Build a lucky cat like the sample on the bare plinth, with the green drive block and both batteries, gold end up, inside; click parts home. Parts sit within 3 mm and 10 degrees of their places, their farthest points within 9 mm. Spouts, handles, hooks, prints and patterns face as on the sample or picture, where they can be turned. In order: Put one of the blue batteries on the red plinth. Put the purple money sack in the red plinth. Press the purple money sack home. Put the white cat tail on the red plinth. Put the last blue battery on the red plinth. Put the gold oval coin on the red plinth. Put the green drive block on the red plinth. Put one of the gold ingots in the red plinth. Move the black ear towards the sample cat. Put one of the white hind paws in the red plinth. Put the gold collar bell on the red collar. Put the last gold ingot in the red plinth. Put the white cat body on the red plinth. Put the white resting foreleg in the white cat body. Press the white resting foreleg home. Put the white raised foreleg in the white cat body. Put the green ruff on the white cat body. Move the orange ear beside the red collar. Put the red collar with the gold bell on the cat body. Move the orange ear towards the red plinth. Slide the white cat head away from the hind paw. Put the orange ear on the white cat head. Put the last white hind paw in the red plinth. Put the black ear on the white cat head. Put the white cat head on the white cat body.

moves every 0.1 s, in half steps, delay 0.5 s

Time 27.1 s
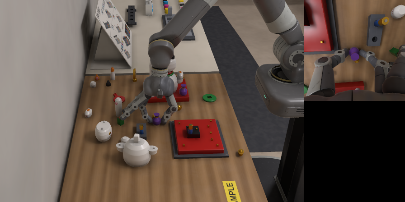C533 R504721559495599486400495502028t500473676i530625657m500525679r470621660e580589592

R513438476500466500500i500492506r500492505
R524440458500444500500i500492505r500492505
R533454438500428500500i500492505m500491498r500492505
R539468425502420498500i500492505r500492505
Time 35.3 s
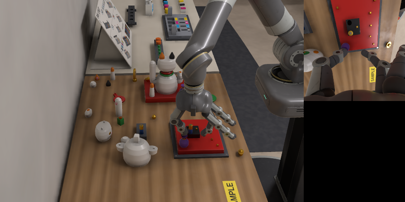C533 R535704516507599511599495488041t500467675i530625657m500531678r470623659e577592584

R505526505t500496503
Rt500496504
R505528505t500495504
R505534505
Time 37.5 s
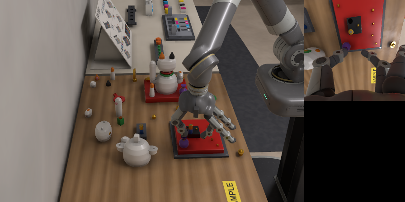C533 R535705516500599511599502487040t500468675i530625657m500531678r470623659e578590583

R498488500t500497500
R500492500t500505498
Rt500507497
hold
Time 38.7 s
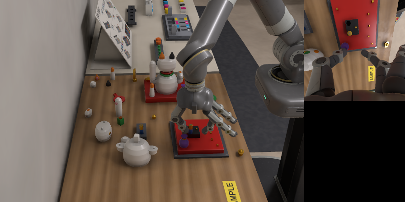C533 R536701517507599512599494488042t500466676i530625657m500531678r470623659e578590585

R436504599498524500500
R436502600496524503500
R436504602496524503500e490508544
R436504602498524502500e484512543
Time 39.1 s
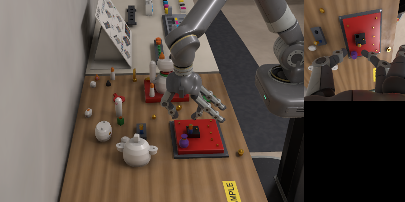C533 R526695532507599510598495481042t500466676i530625657m500531678r470623659e582587592

R436504600498524502500
R436502599498524502500
R438502600498526502500
R436502600498524502500
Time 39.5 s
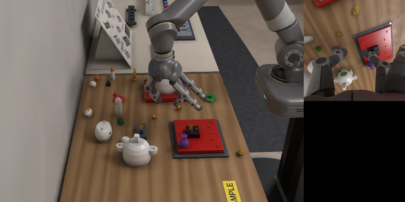C533 R512696554508599506593494464042t500466676i530625657m500531678r470623659e581588601

R436502600499524504500
R438504600499524504500
R438504600498524502500
R436502600499524504500
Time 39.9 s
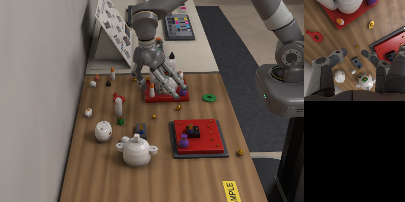C533 R499696574508600503586494449042t500466676i530625657m500531678r470623659e577591610

R436502600501524504500
R438502600501524504500
R438504598499524504500
R439508596499520504500
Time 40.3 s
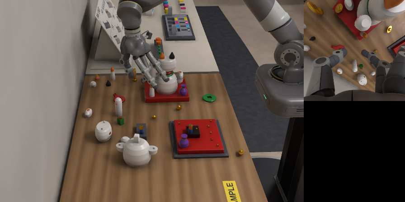C533 R483697599507600499573494432042t500466676i530625657m500531678r470623659e571597617

R444512587500514502500
R455522567502508502500
R468530545
R483526523
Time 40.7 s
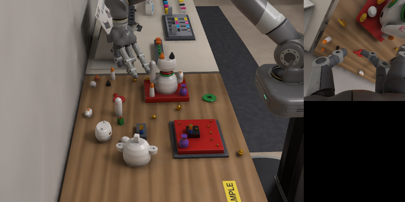C533 R469697622505600497559495420042t500466676i530625657m500531678r470623659e563608624

R495518507500500502500
R500508500
hold
hold
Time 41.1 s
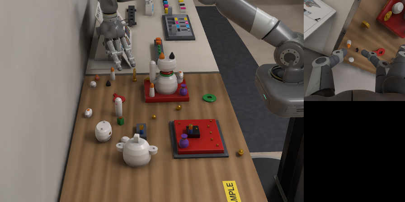C533 R457700640503600496549494413042t500466676i530625657m500531678r470623659e553624628

hold
hold
R500524498t500501500m500498500r500502498
R500548498t500504499i500499501m500493498r500500499
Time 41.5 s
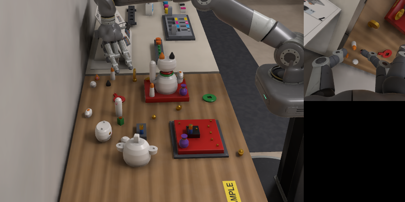C533 R455704644502600496549495413042t500466676i530625657m500531678r470623659e551628629

R500560498t500504500i500500499m500496500r500502498
R500556500t500503499i500499500m500497499r500502498
R502546500t500505499i500498502m500493499r500502498
R500532500t500501500i500503497m500499500r500504496
R500514498t500503500i500503497m500495499r500502498
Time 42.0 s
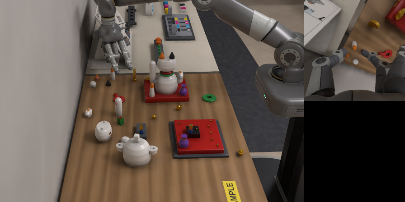C533 R455706643502600496549495413042t500466676i530625657m500531678r470623659e551628629

Rt500500501i500505496m500503501
R500500500m500503501
hold
Rt500504500i500503497m500497500r500506495
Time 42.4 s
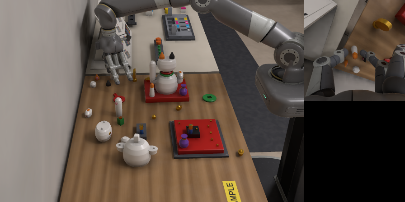C533 R455717643503600496549495413034t500470675i530621661m500527678r470621661e550632631

Rt500512500m500488500
Rt500512500
Rt500501500m500499500
Rt500504498i500502498m500495497r500499500
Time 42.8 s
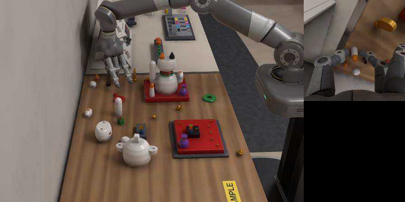C533 R455720643502600496549495413029t500472676i530621661m500524677r470619662e550632631

Rt500506497i500498501m500489495r500495504
R500496500t500509497i500494505m500487495r500492507
R502482498i500493505r500492506
R503468493i500494504r500494504
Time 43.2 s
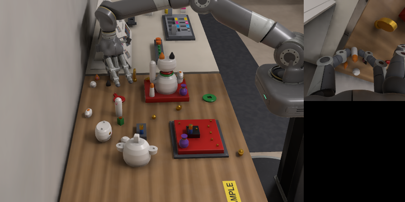C533 R455720643502600496549495413016t500479676i530621660m500518678r470623658e550632631

R512460470i500495503r500495504
R522462442i500493505r500493504e523448491
R532472414i500492505r500493504
R542482399
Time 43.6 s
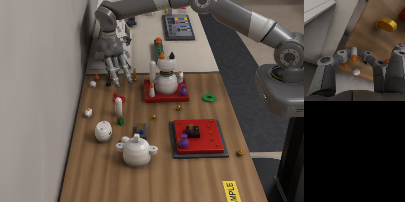C533 R455720643502600496549495413014t500479675i530616664m500517677r470616664e550632631

R547488392i500499500r500494503
R551490391i500499500r500494503
R555490395500504498500i500498501r500494503
R559490396500510498500i500495502r500495502
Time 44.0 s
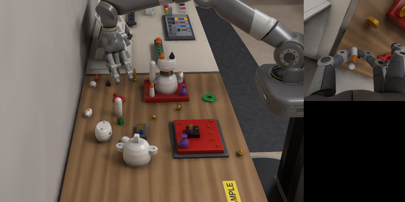C533 R458712636502600496549496413014t500480675i530609669m500517677r470609669e553624629

R564490398498526500500
R566490403498542500500i500496502r500496501
R571490407500550498500i500495502r500498501
R575490408500552498500
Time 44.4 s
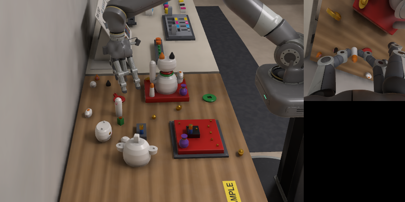C533 R468709613502600497549496413014t500480675i530604672m500517677r470601673e560610623

R580490411498552500500
R585490417498554500500
R589490420498554498500
R590492424500552498500
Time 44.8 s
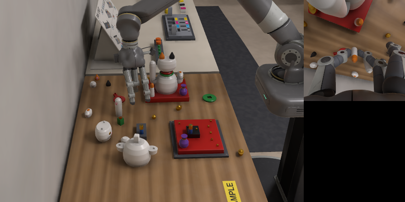C533 R482707591501600496532496405014t500480675i530599675m500517677r470596676e569598614

R588496428500548498500
R583502435498544498500
R565514450498530498500
R544524467500514498500
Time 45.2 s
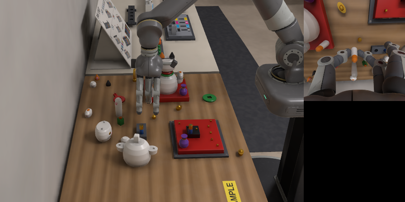C533 R499705571498600496491496400014t500480675i530594676m500517677r470595676e581588604

R522524483
R507518495500502500500
R500508500
hold
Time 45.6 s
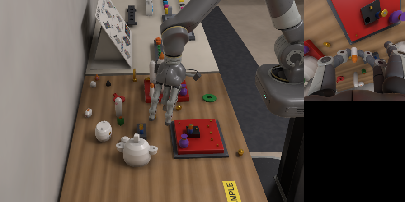C533 R519705554497600496455496411014t500480675i530594676m500517677r470595676e593581595

hold
hold
hold
R500508502502500498500
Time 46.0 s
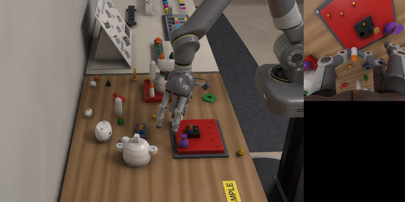C533 R525709550498600497449496414014t500480675i530594676m500517677r470595676e594581593

R500514502
R498512500502500500500
R500508500
R502506500
R500506500
